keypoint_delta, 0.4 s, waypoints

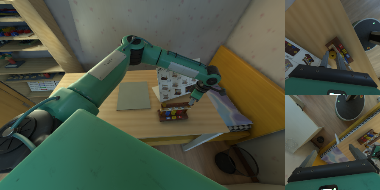R 516 196 21, 0 100 0, -89 0 45, 110. L 309 493 344, 0 100 0, -66 0 -75, 25. Base. Head 27 51. Camera 659, 0 78 63, 100 0 0

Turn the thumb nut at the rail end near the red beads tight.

R500500500500500500500500500 L500500500514500519484500479 B500500500 E499500
